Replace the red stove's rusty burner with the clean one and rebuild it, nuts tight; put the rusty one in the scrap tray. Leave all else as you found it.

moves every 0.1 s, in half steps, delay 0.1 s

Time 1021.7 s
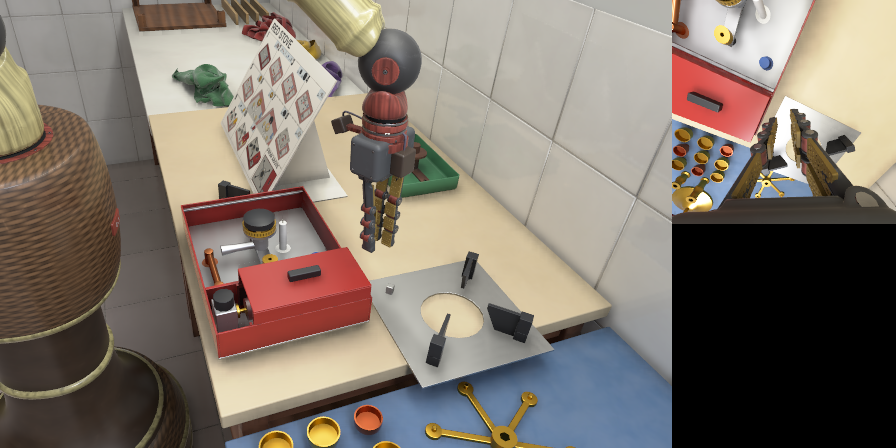C535 R526629423503600497552500586021e438502443

R522552499499480497500
R506540501
R499520502
hold
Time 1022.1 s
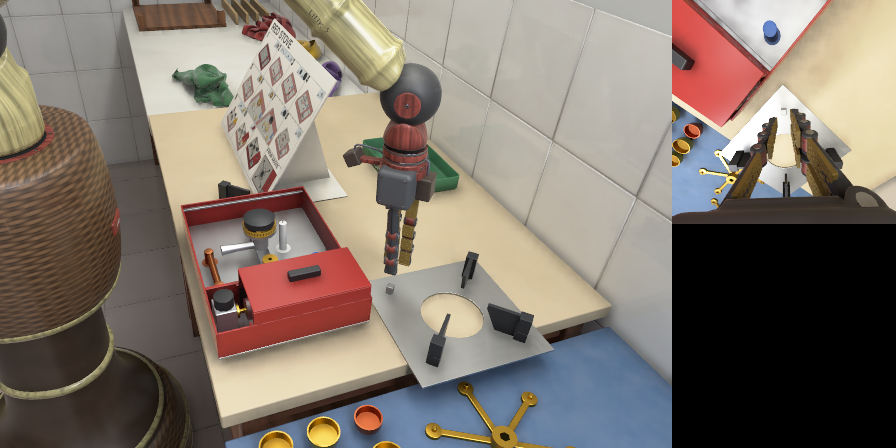C535 R531639423504600498539500592021e443509442

hold
hold
R497512501
R496528500
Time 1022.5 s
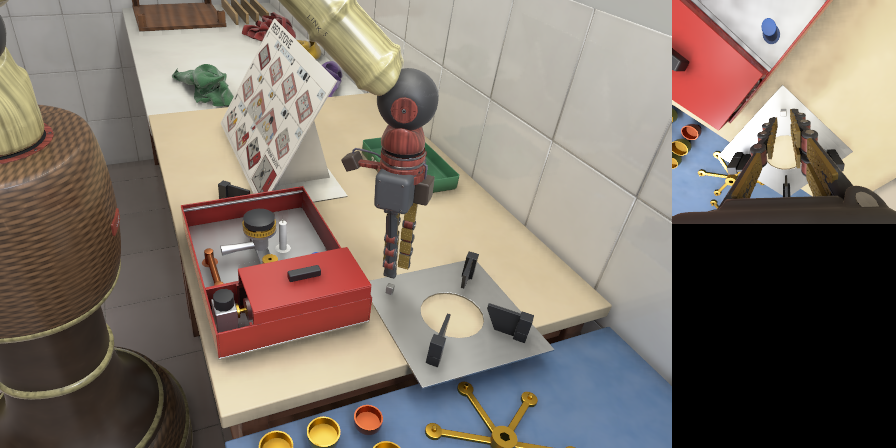C535 R531639423505600498539500592021e443509442

R496542500500502500500
R498544499
R497538501
R497528501
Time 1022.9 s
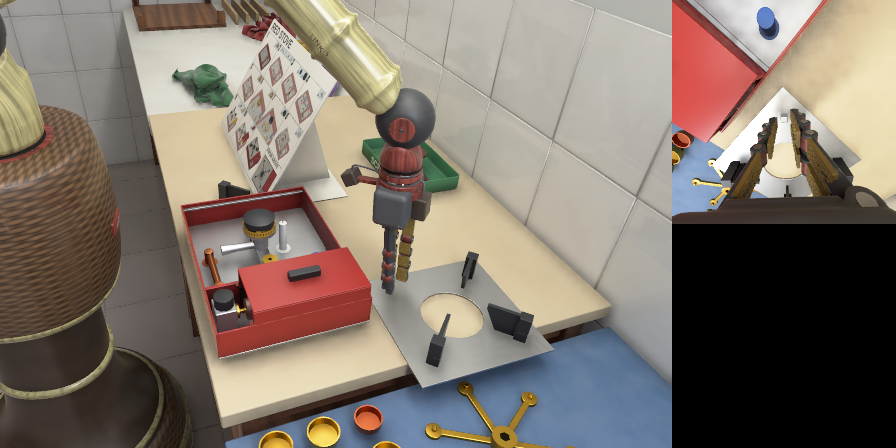C535 R531649423504600498540500592021e446515441

R499510502
hold
hold
R497502501500500500479
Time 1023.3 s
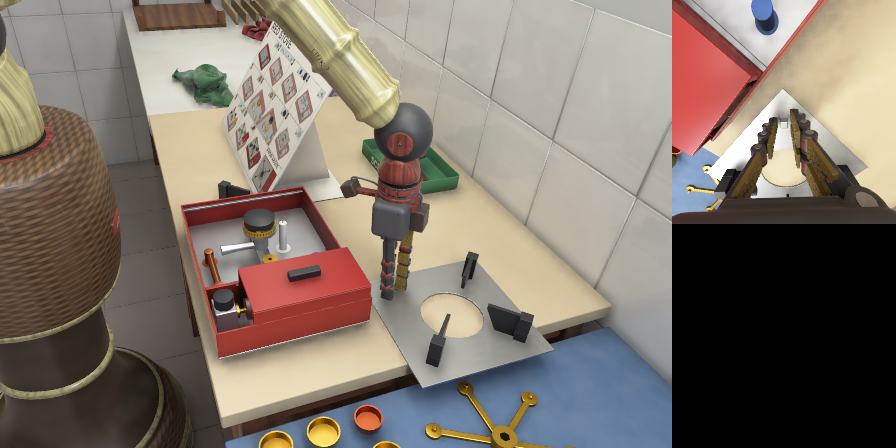C535 R531651423505600498540500592021e446516441

hold
hold
hold
R496502500
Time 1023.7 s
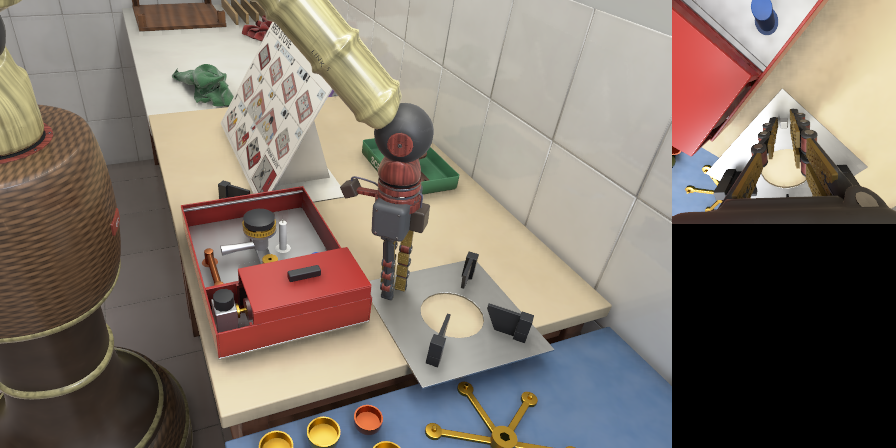C535 R531651423505600498540500592015e446517441

hold
hold
hold
R495484502
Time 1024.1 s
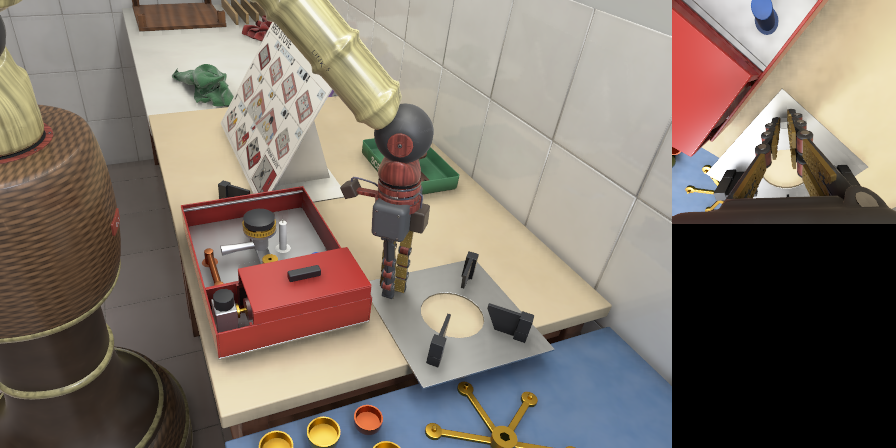C535 R531651423505600498540500592012e446517441

R495464502
R497436501
R497416501
R492402503
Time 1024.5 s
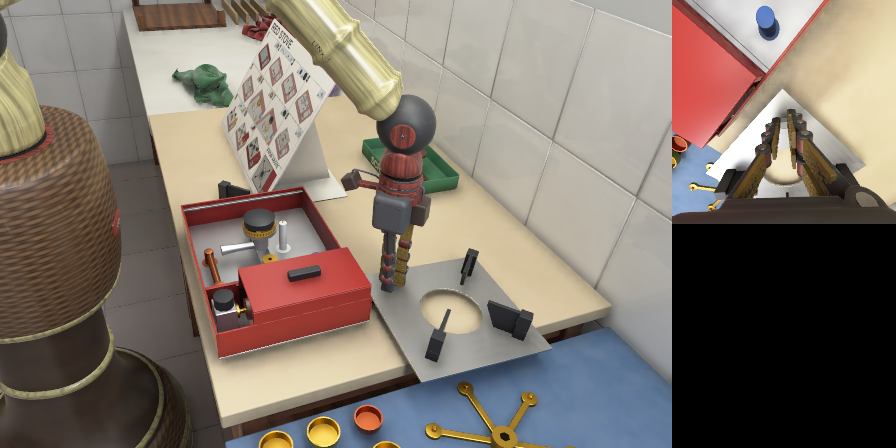C535 R530644423503600499540500592012e443510442

R486400507
R481404509
R473410512
R463414514
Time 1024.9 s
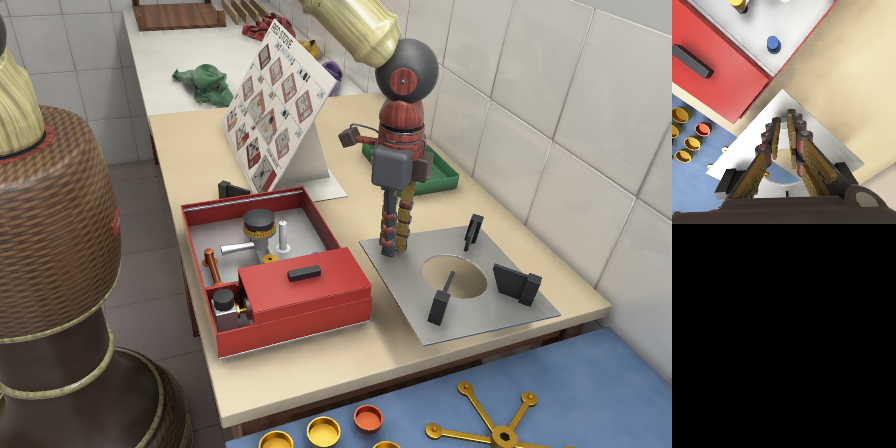C535 R527625424504600498540500592012e435498444

R453418518
R439424524
R429434528
R421446531
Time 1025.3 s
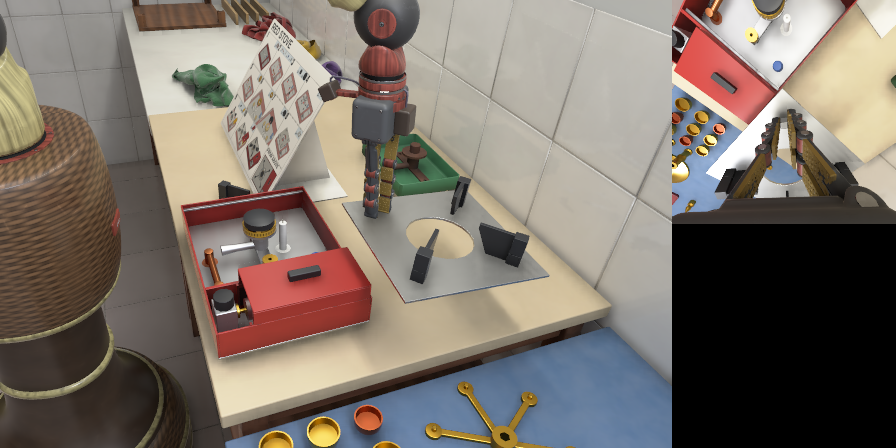C535 R517610428504600498540500591012e422485447

R416456533
R409468534498498499500
R406476535
R405484537
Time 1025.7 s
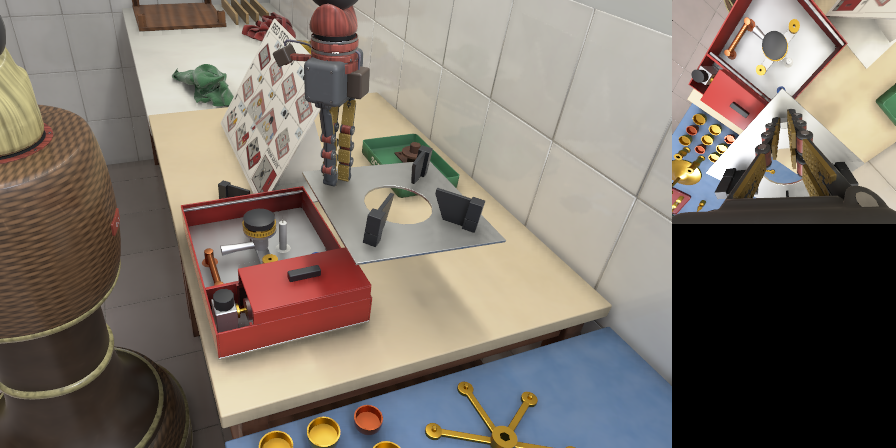C535 R499603434504600498540500592012e407475452

R405490537
R405496537501498498500
R406496535
R404496534
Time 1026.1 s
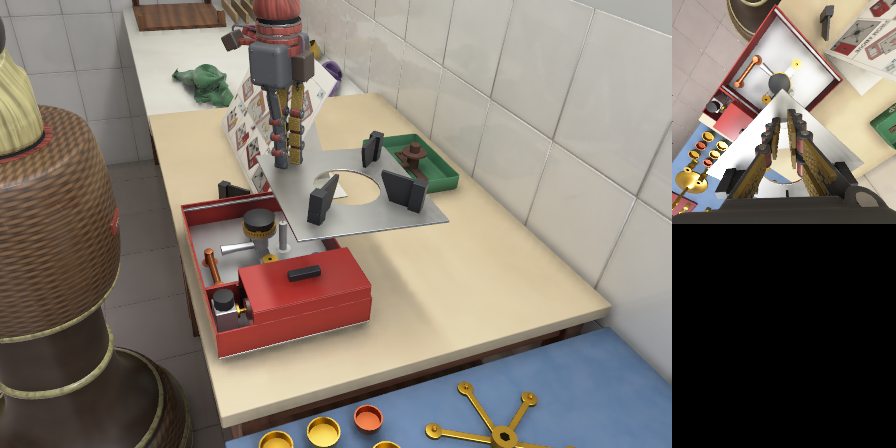C535 R480602442505600498539500592012e391469456

R406494535
R406496535
R407496533
R412496531
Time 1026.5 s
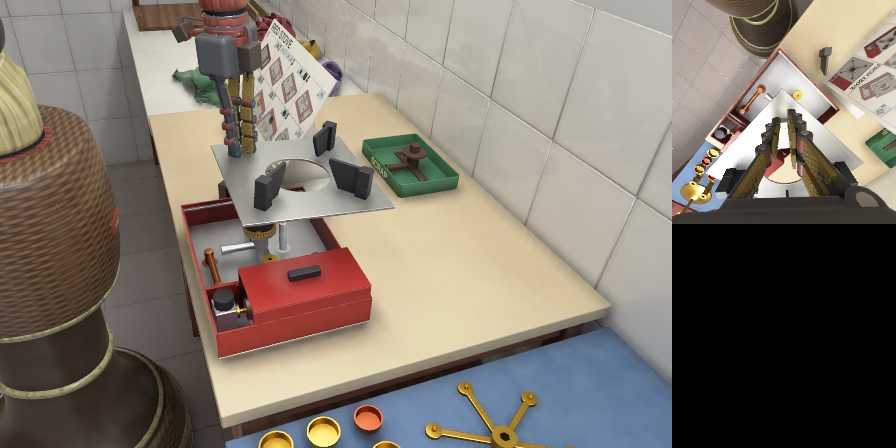C535 R460602449504600498539500592012e375464459

R424502528
R451522518
R477542507
R496552500
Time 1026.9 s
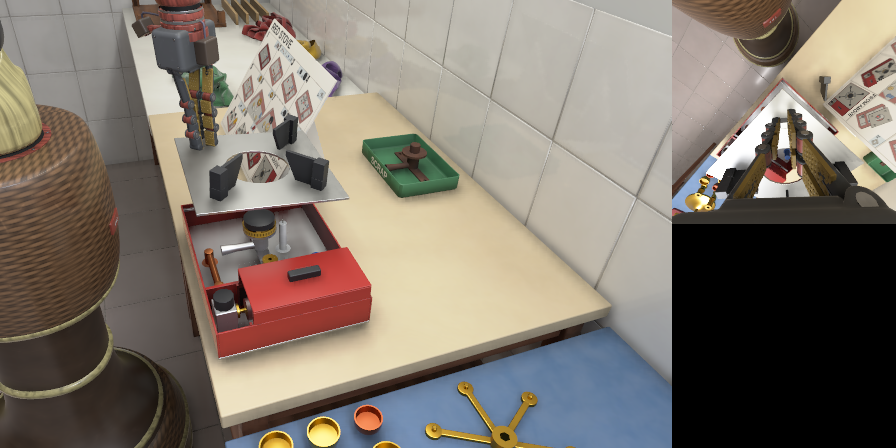C535 R447605454504600498539500592012e370464461

R501554498
R499552497
R495548498
R496538498
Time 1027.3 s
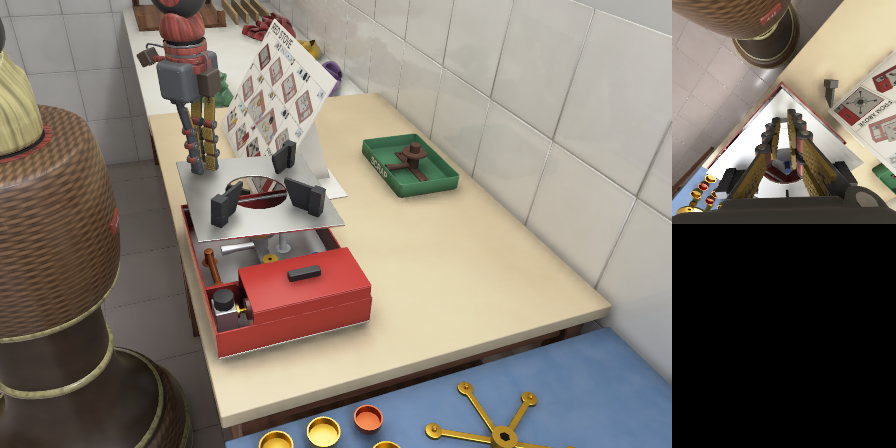C535 R447618454503600499539500592012e379468460

R498528499
R500512500
R498500499
hold
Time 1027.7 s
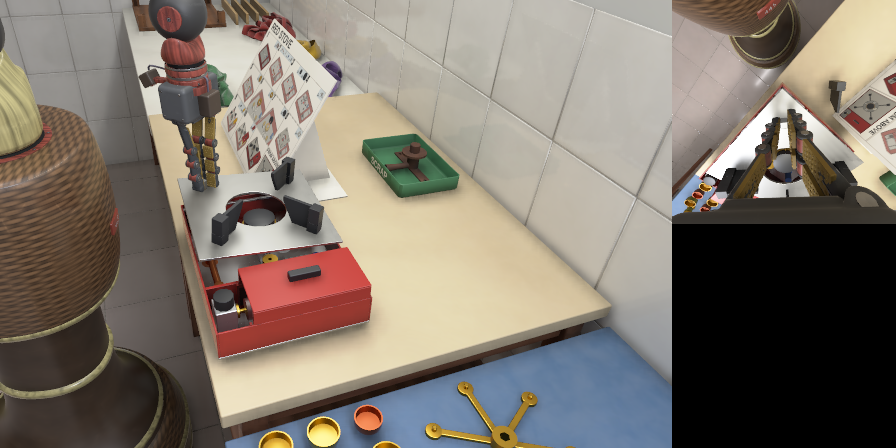C535 R447624454503600499539500592012e383469459

hold
R498494499498500495500
hold
R501498498
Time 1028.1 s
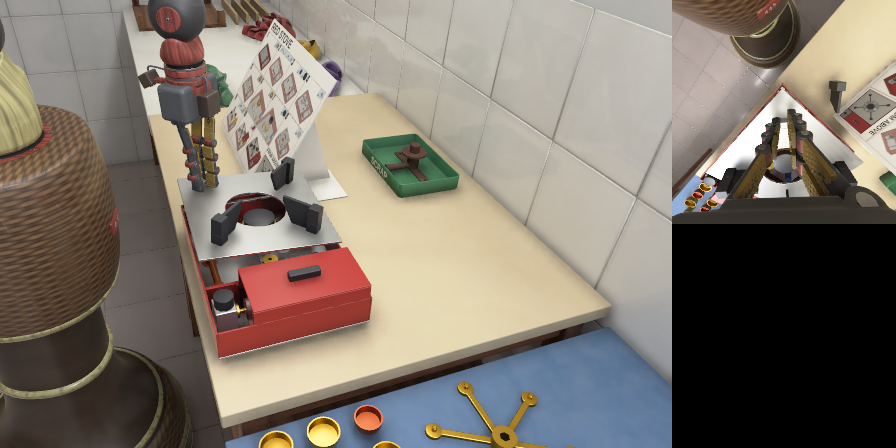C535 R447623454504600498539500592012e382469459

R501502498
R501506498500500496500
R500506496
R500506496500500496500
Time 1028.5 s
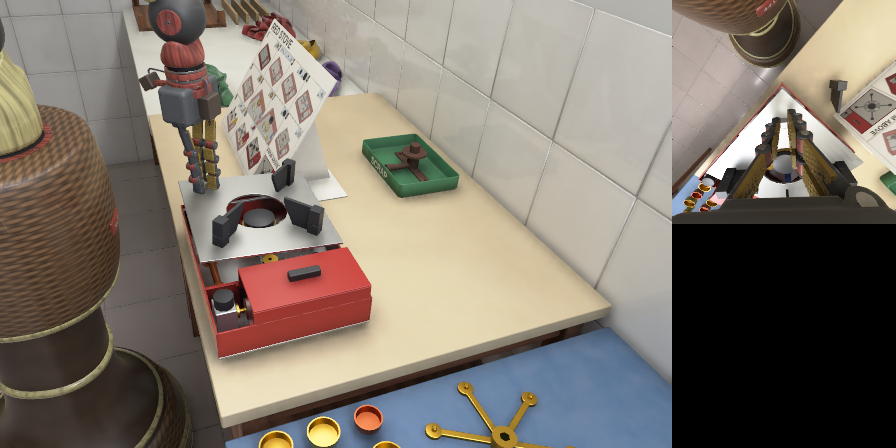C535 R447625454505600499539499592012e384470459

R500506496500500496500
R501506498502500495500
R501506498
R500504496
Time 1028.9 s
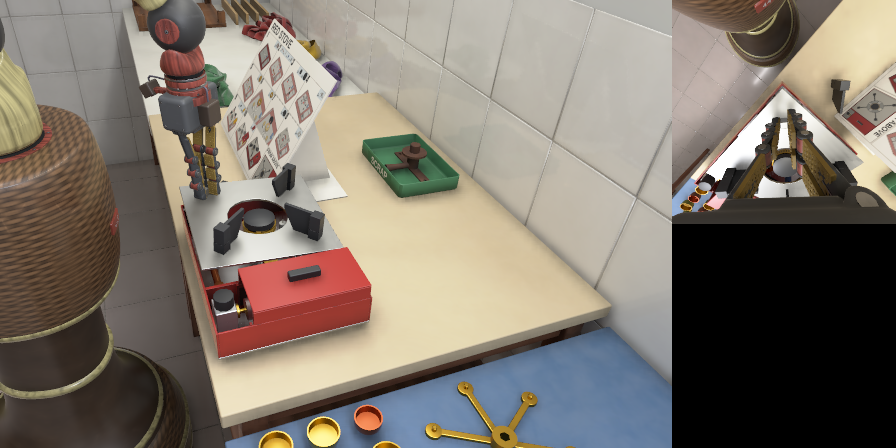C535 R447628453506600501539497592012e386471458

R499506497
R498506499
R498508499
R498506499
